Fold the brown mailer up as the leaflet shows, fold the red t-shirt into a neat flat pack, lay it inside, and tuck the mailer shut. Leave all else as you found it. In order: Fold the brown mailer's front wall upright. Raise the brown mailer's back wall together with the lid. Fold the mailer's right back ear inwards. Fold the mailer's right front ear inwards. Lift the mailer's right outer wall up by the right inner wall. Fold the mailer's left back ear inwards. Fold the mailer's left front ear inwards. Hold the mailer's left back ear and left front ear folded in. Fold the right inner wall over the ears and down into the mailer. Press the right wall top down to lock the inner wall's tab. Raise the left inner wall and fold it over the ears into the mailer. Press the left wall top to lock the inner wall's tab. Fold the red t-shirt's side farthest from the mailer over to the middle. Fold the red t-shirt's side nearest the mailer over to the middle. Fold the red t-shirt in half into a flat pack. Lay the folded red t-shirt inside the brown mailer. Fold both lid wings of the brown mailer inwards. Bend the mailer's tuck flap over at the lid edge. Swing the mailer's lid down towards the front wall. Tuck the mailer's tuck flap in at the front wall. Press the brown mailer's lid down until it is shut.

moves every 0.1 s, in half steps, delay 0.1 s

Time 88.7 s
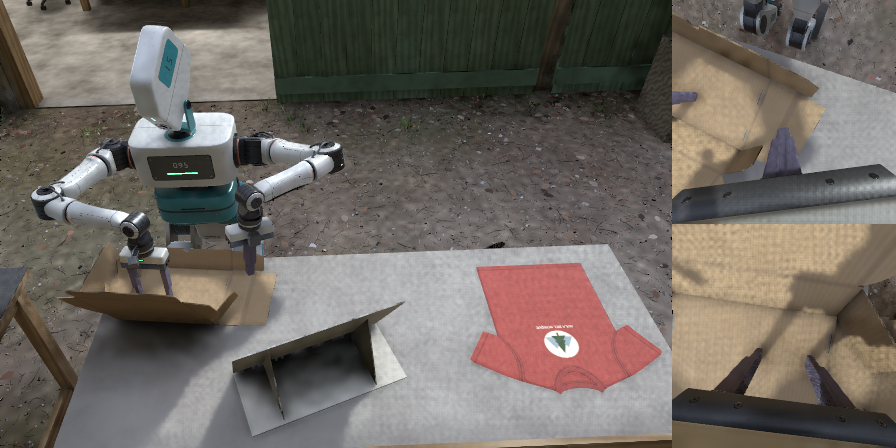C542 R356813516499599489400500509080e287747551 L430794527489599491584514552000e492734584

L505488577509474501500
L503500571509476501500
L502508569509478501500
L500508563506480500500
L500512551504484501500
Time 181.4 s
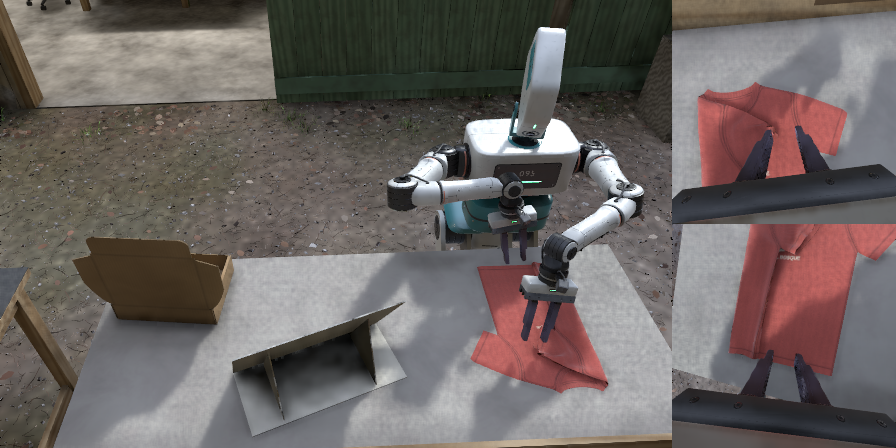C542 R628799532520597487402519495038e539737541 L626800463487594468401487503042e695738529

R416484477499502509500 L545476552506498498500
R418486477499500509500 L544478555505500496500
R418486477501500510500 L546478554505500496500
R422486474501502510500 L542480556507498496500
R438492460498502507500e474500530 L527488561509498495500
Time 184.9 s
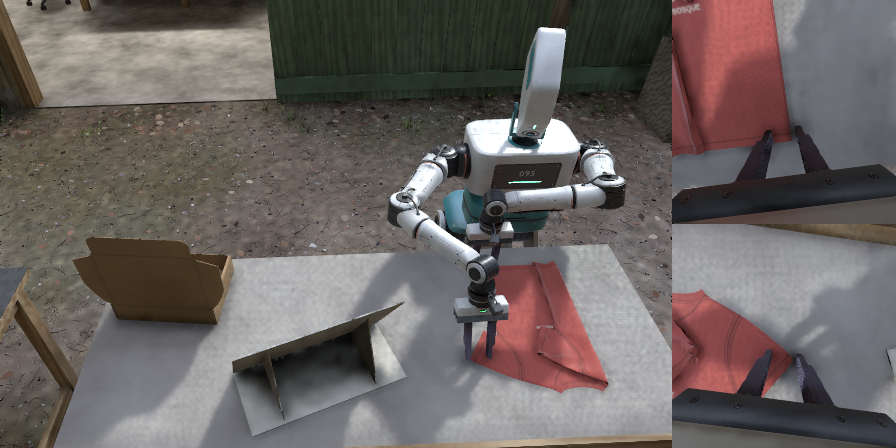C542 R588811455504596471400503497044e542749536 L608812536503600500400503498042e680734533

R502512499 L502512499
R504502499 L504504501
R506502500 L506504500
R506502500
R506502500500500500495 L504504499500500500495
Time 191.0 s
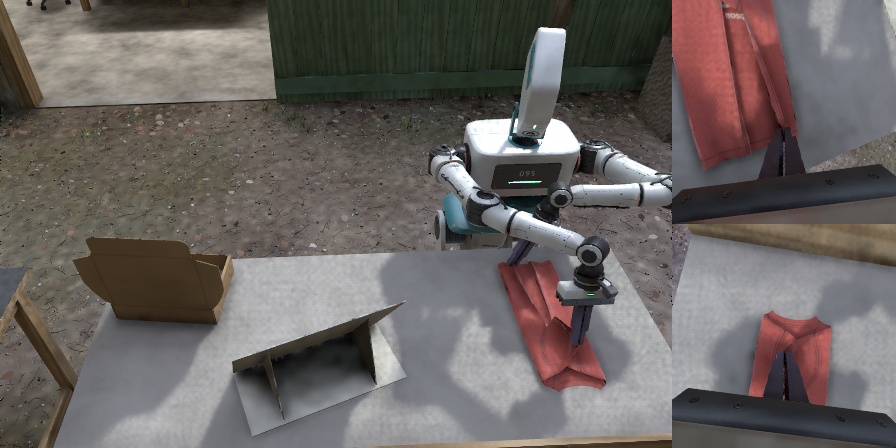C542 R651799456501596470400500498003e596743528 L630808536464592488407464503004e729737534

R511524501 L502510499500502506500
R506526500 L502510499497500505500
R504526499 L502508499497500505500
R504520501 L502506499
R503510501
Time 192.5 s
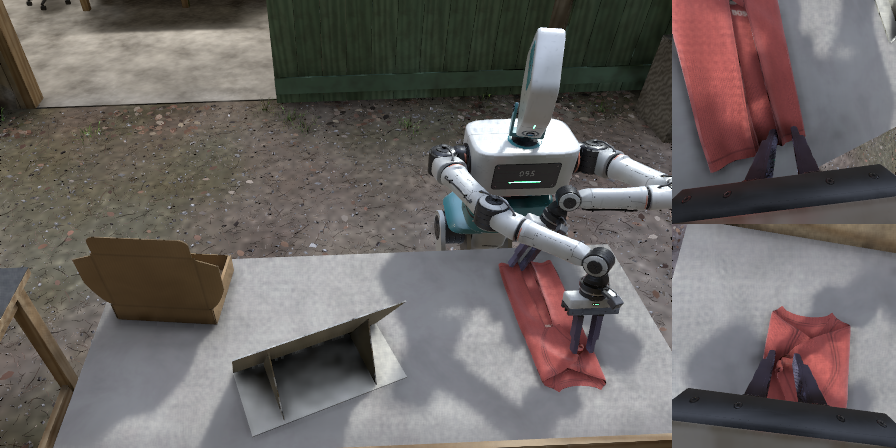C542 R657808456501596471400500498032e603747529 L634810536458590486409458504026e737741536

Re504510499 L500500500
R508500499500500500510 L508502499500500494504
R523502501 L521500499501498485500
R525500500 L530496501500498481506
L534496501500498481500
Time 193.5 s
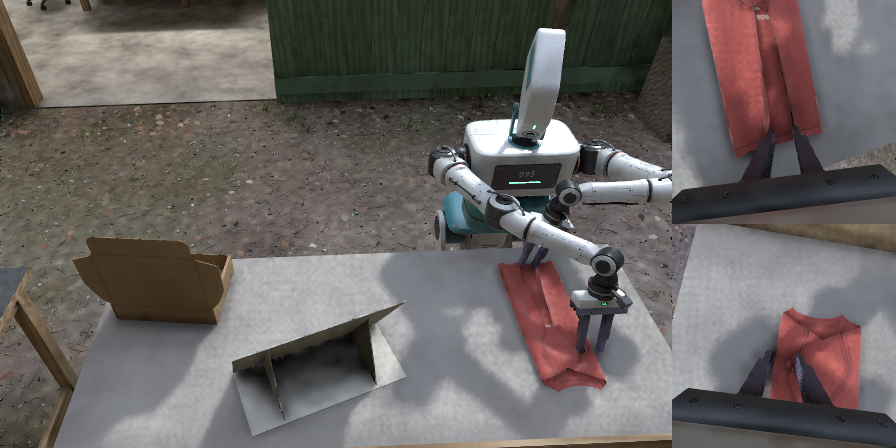C542 R662808456501596471400500498042e611749531 L642809536473595486404473503032e735735537

L500500500
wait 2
R500476506498500494500 L500478500505492496500
R496454514497500491500 L501458502510486492504
R477458525501504489500 L506466504510482492500
R463476535504510492500e418494481 L514484504507478496506
R455484541507514496500 L518492503508476497500
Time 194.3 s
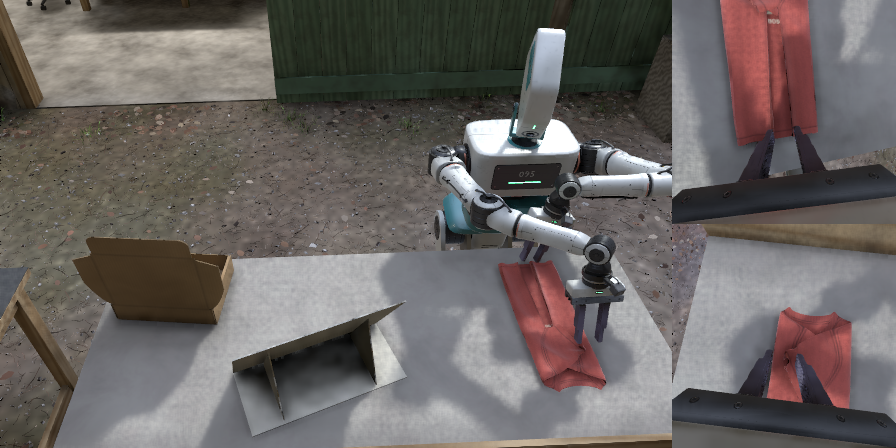C542 R659801460506595470400506500042e599745528 L643803537478597489403477490038e733731537

R455484541507514496500 L518492503507478496500
R455484541507514496500 L518492503507478496500
R456484544509514495500 L516492503505476496503
R456490553509518495500 L516496503506474498500
R456498563511524494500 L515500501508474499500
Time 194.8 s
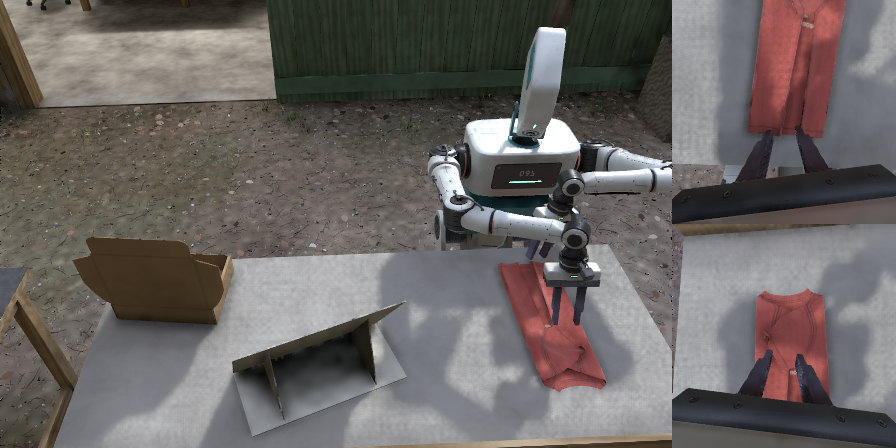C542 R646796472507596474402511514042e579744526 L648800538483598490408481467041e734728539

R455502568513526494500 L517500501508474499500
R457502567513528494503 L517500501506474500500e512490511
R457500567511528494500 L515500501506474500500
R457500567511526496500 L515500501506474500503
R457502567513526496500 L515500501506472500500
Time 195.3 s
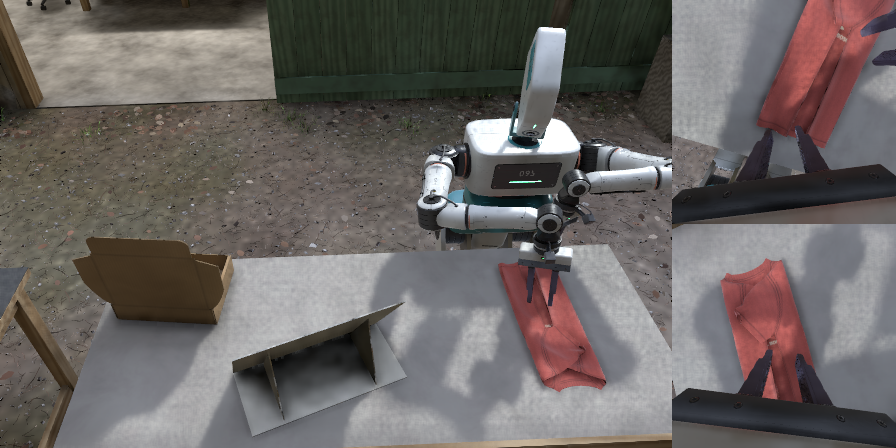C542 R633796492507598482410514542045e559746529 L653801538485599493421484441041e738727541

R462502568513526494500 L515500501506474498500
R474508568513528494500 L513504502506476498500
R489516567513530496500 L511508501506476500500
R495520567511530496500 L511512501506478500500
R495518567511530496500 L511512501506478500500
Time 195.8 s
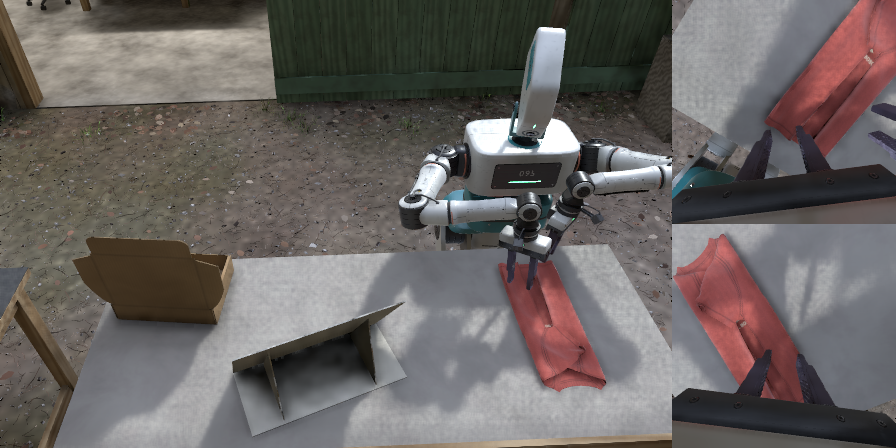C542 R627799511509599490426513566045e549748533 L656802538487599496437488423044e740727543

R496518569511528496500 L509510501506478500500
R495518567511528496500 L509510501506478500503
R495518567513530494500 L509510501504478501500
R494518565511530494500 L509510501504478501500
R495518567511530496500 L511510501506480500500
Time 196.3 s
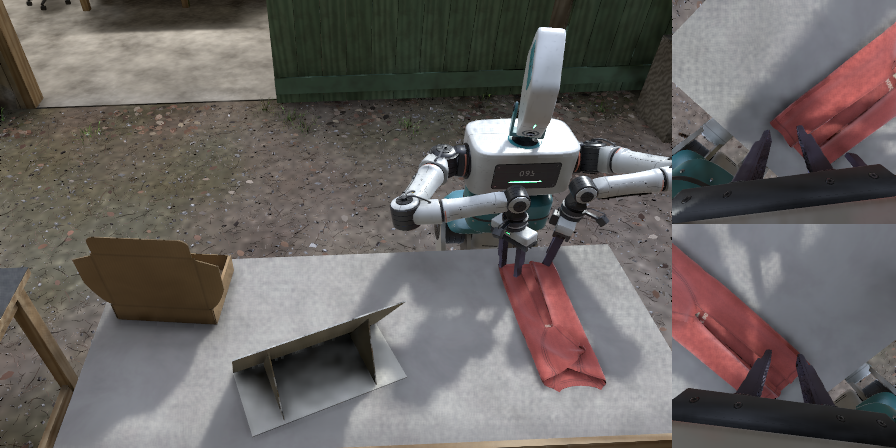C542 R625803528511599496446510584045e545751535 L659805539487599498453492412047e742728543

R496516563511528496500 L509508501506480500500
R498510539508516497500 L504504501
L503502501500496500500
R500500500
hold
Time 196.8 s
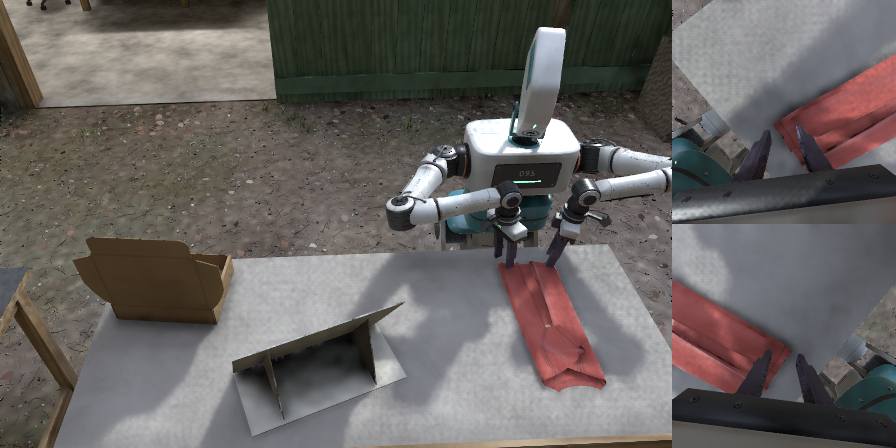C542 R624806538513599500460505591045e542753536 L660806539487599500464495407047e743729544

hold
R500510500 L500508500
R502518499 L500518500
R502522499e500506500 L500524500
R502522499e498502501 L500522500
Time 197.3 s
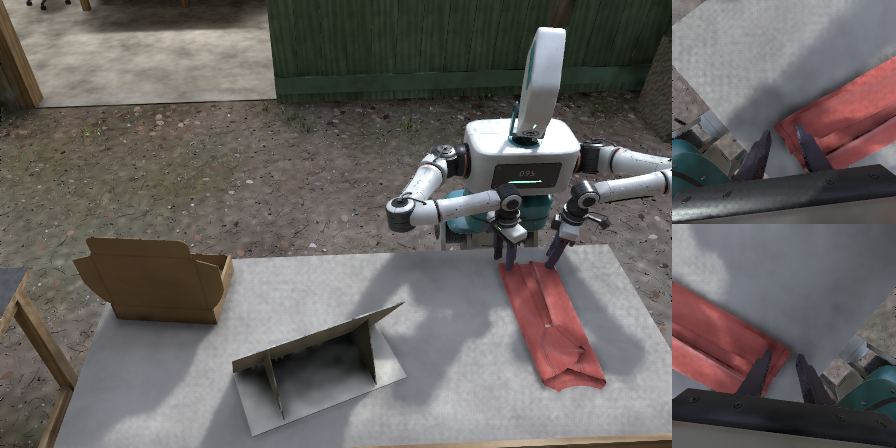C542 R625809538513599500460505591045e542754536 L660809539487599500464495407047e743730543

R502522499e500506500 L500522500
R502520499500500500496e501512497 L500520500500500500495
R502512499 L497512499
R503504497500500500495 L497504497
R503504495 L498504494
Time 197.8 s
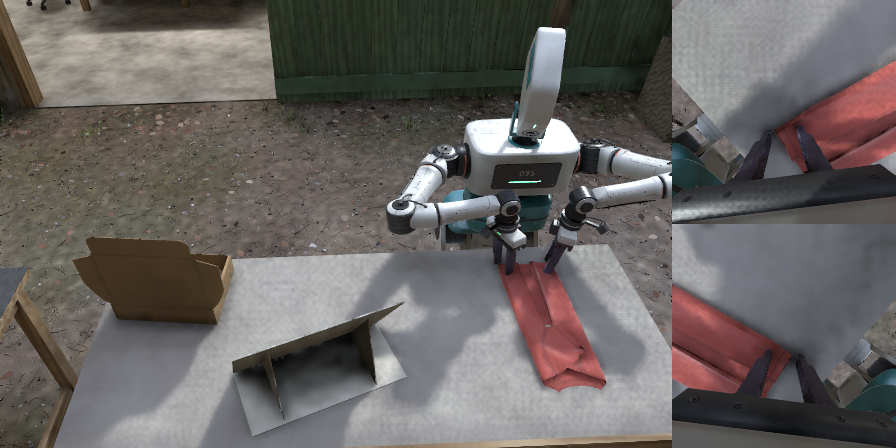C542 R625813538513599500460505591040e542755536 L660813539487599499464495407043e743732542

R503504495500500500495 L499504496502500499495
R503502495 L498504494
R503502495502500499495 L499504496502500499495
R502504493 L498504494
R503504495500500500495 L499504496500502500495
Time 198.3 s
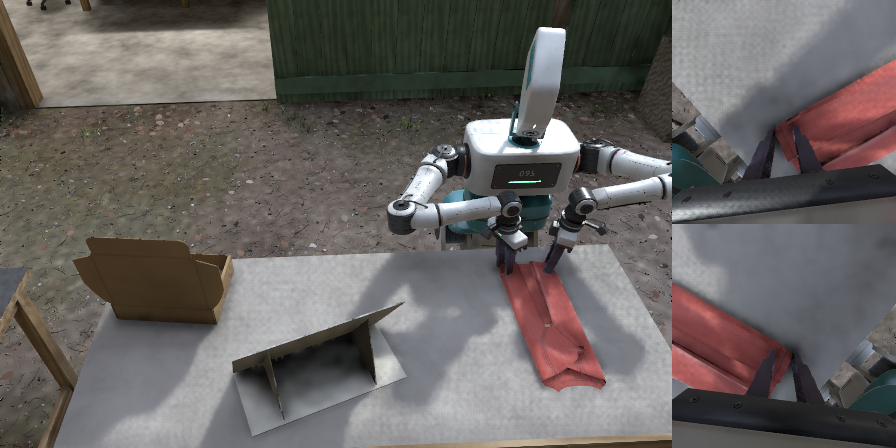C542 R626813537514599500460505591030e542756536 L660813537487599500464495407032e742732542

R503504495 L498504494
R501504496501500502495 L499504496502500499495
R503504495 L498504494
R503504495502500499495 L498504494502500499495
R502504493 L498504494
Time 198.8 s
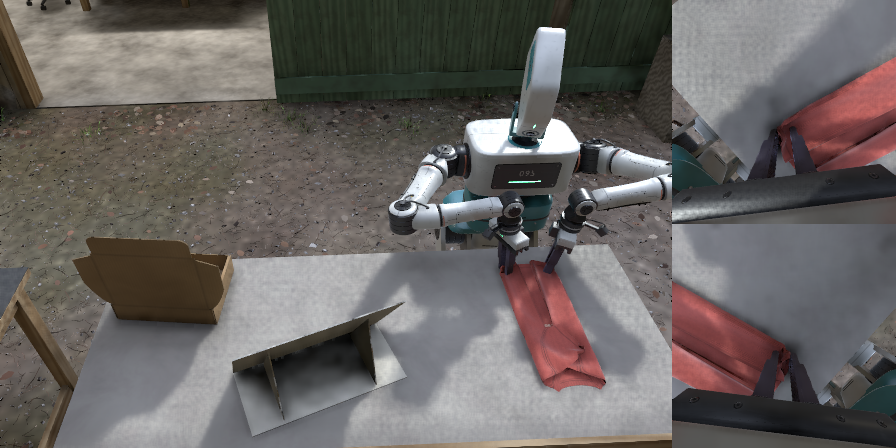C542 R627813535513599500460505592015e543756536 L659813536487599500463495407017e741732541

R501504496500500500495 L498504494501500502495
R503504495 L497504492
R501504496500500500497 L498504494500500500496
R501504496
R499504498503500501497 L500506500500500500497
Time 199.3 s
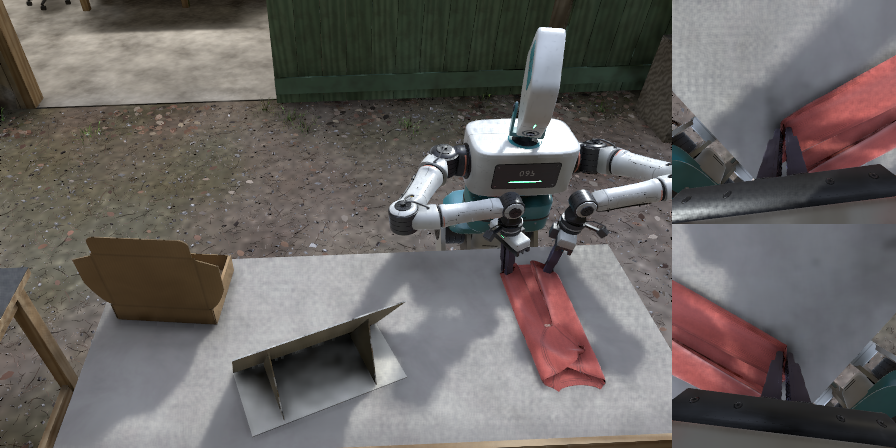C542 R627813534514599500460506592006e543756535 L659813535487599500463495407007e741733541

hold
R500504500500500500500 L500506500
hold
hold
R500486494500502500504 L501486496500498500500
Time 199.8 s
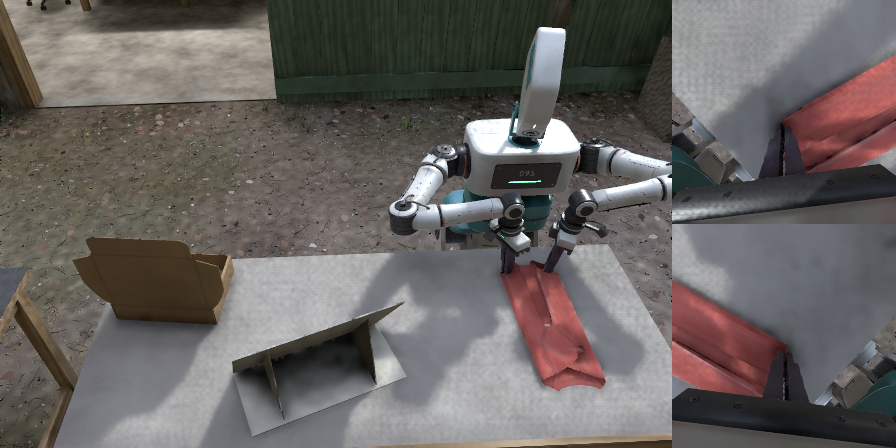C542 R627813534513599500460506592003e543756535 L659813535487599499463494407004e741732541

R501468489498504501500 L501468489500496500500
R501458485497506499500 L501460483498494501500e504476511
R500458481497508499500 L502460480496492501500
R499460479496508499500 L501460478496492501500
R501462478496506499500 L501460478496492501500
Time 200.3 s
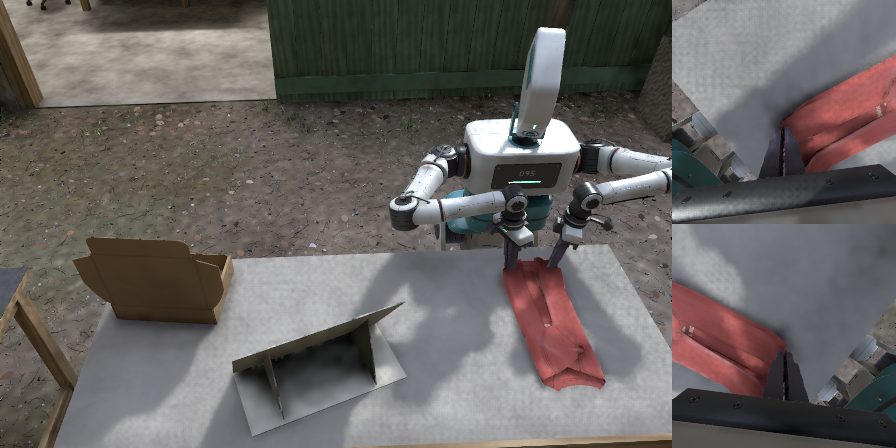C542 R627804530514599497465508593003e544751535 L659804531486599497468493405004e742728543

R500464475497506499500 L501462477496492501500
R499466473497508499500 L499466471496492501500
R501466470496508499500 L501468470496492501500
R501466470496508499500 L501468470496492501500
R501466470496508499500 L501466470496492501500
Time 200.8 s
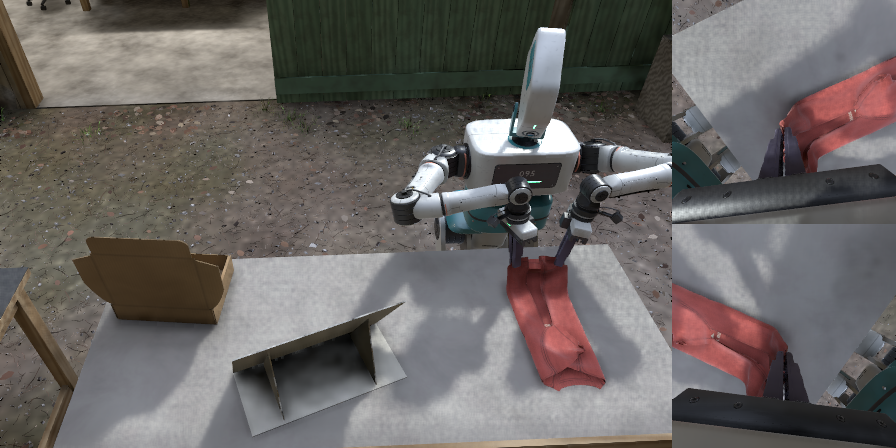C542 R627794523515599493472511595003e545746535 L659794524485599493475489404004e742725545

R500468468495508497500 L500466468496492499500
R501470464495508497500 L500470462496492499500
R501474458496508499500 L501474458494492502500
R501476453496508499500 L502476455494492502500
R499474454496508499500 L502474455494492500500
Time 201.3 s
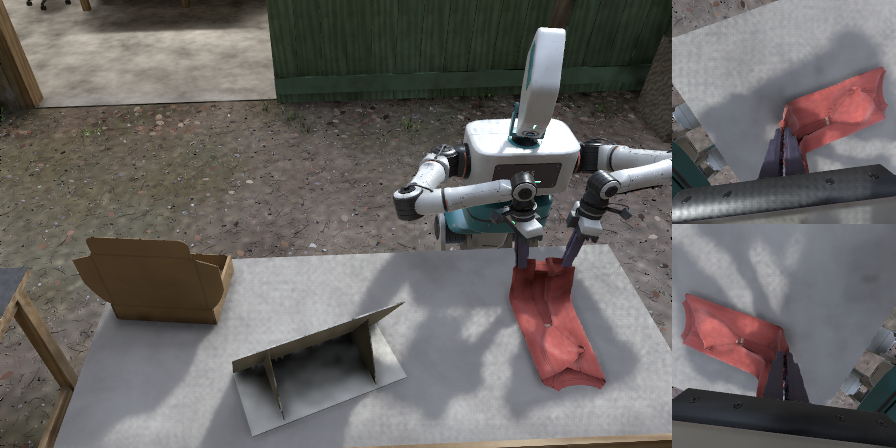C542 R628785512515598488480515597003e547742535 L659785512485598487483485403004e740722546

R500474456496508499500 L499474454496490499500
R500476456494510500500 L501476453496490501500
R501480451494510500500 L502482451494492502500
R502486449496508499500 L502486449494492500500
R501490447496508499500 L501490447496490499500
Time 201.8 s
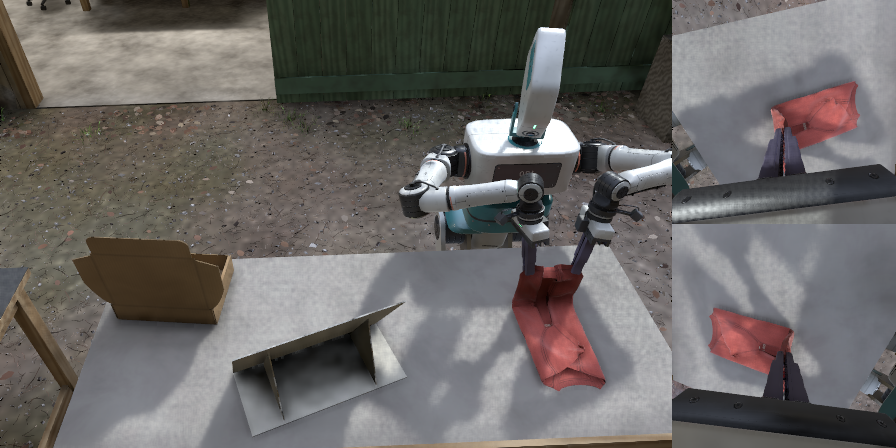C542 R628779500514597483487519597003e550739534 L660779500486597483491481402004e737721544

R499490448493508498500 L501490447496490499500
R499488448493510498500 L500488449494492500500
R501488447496510499500 L500490449494492502500
R502496449496508499500 L502496449494492502500
R501502451494508500500 L502502449494492500500
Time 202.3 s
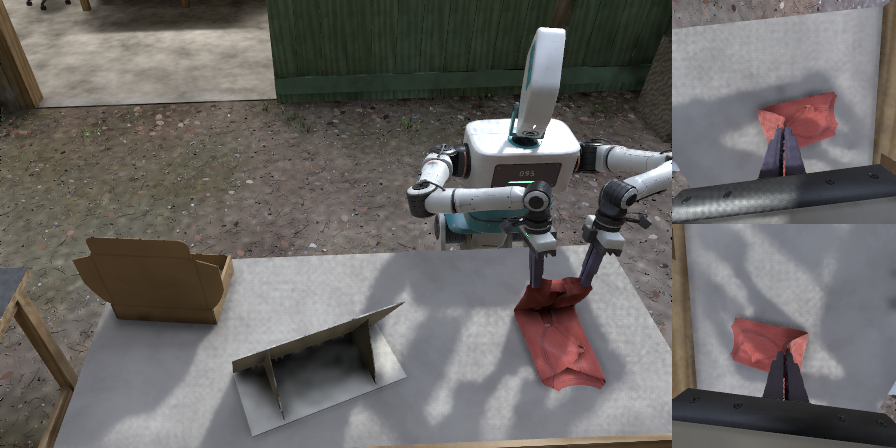C542 R628776484513597478496523597003e556737532 L660776484487597477499477403004e731721541

R499504452494508500500 L499504452494490500500e476498491
R501502451494510500500 L501504451496490499500e476498491
R501502451494510500500 L501502451494492500500
R501506451496508499500 L502506451494492500500
R501514447496508499500 L502514449494490500500
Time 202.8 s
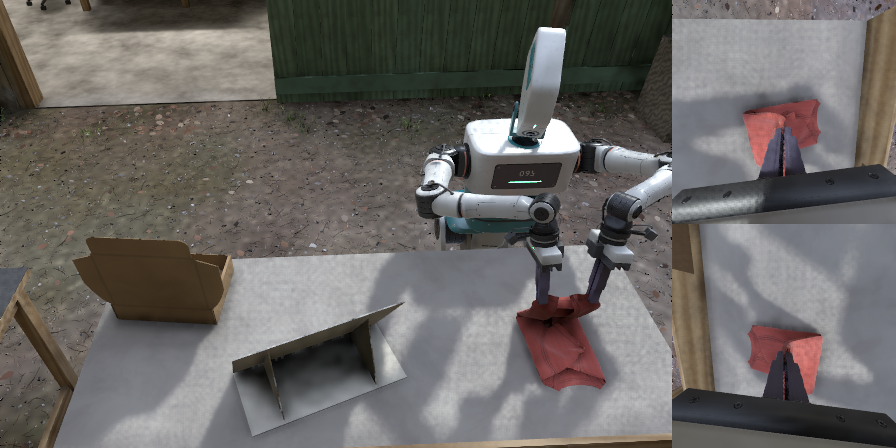C542 R628777470511595472504527596003e562737530 L661778471490595472507473404004e724722538

R501522445494510500500 L501522445494490500500
R501524445494512500500 L500524443494490500500
R501526445494510500500 L501526445494490500500
R501530451494510500500 L501530451494490500500
R501536458494510500500 L501536458496490499500
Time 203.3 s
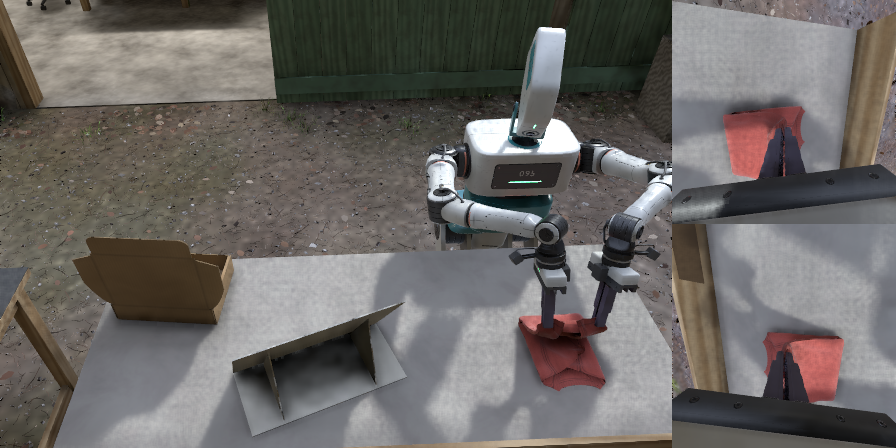C542 R628784456508594467513532594003e570740528 L661785456493594467516468407004e716727533

R499538460494508500500 L501538460496490499500
R500538462494508500500 L500540462494492500500
R501538470496508501500 L501538470494492500500
R501538477496508501500 L501536478496492499500
R500536481496508499500 L502536480496494499500
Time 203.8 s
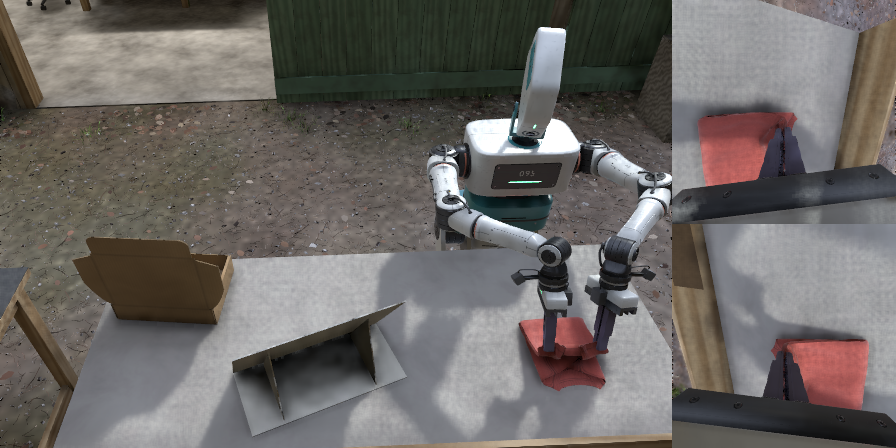C542 R628794447505593463519535592003e574744526 L661794448496593463523465409004e712732531

R500538481496506499500 L500538481496494499500
R501540485 L499540485
R501542489 L501540489
R500526494 L500526494
L499510498
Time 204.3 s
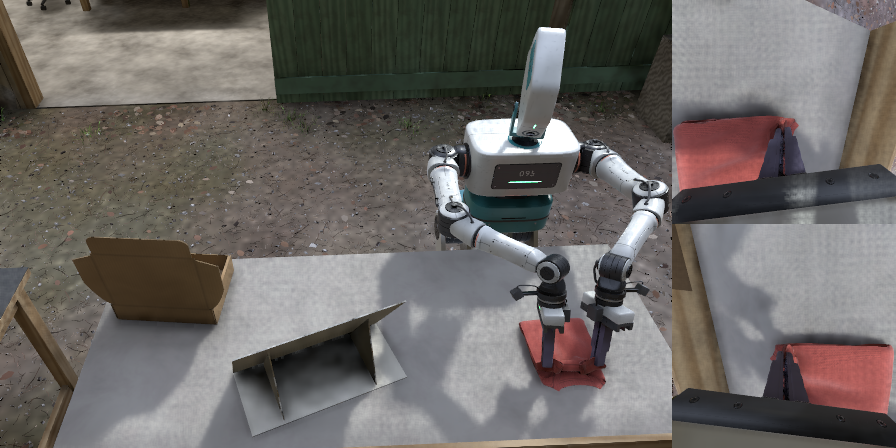C542 R628805443504592461522537590003e576750526 L661805443497592461526463411004e709739529

L500500500
R500500500
hold
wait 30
R500498494499498503512 L500498494499504496512
R500498487497494505526 L501498489498506494526
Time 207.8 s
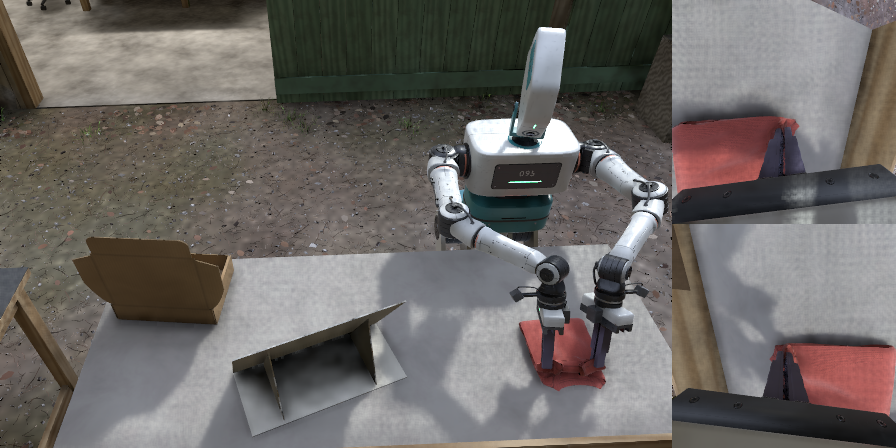C542 R628805443504592461522537590003e577750526 L661805443497592461525463411004e708739529

R501496483495496504500 L501498483497504497500
R499496479494498502530 L501496478496500499519
R499496473494500502500 L500496475493500498500
R501498470492502501500 L499498471491500497500
R501498470488502502500 L500500468489498497500
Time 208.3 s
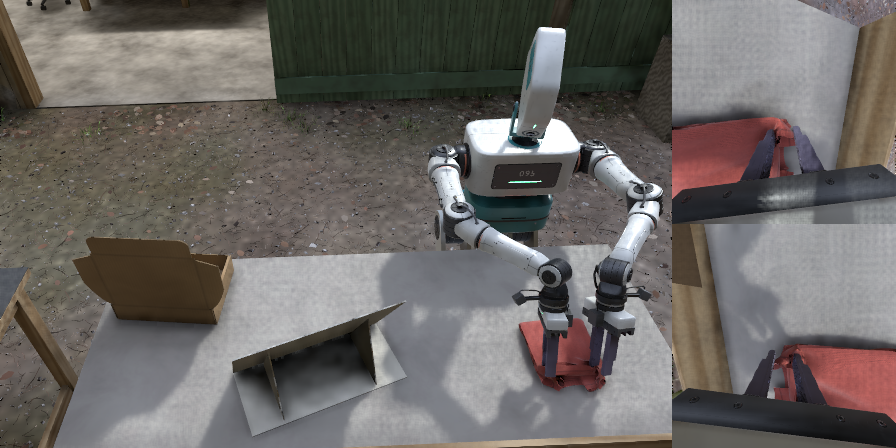C542 R628804437503590457519542589033e582750525 L661804438499590457522458412034e704741528

R500500468486502503500 L502498468487498498500
R501500470486502503500 L500498468487500498500
R503500472486500503500 L501500470487498498497
R501498470488500502500 L499500473489498497500
R500498475490502501496 L501498477489500497496
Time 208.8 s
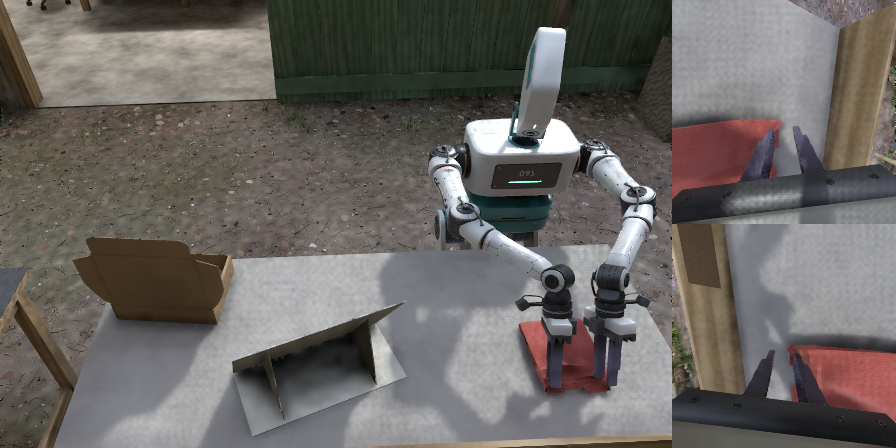C542 R629804429500584446518553583033e585751525 L661804429502585447522448418034e701743528

R499490484492502501500 L501490483491500499500
R500480494 L499480492496500499510
R500466506504498499510 L498466507504500501504
R500460519512498498505 L501460521513500502500
R501474516510500499500 L501472516511502503500
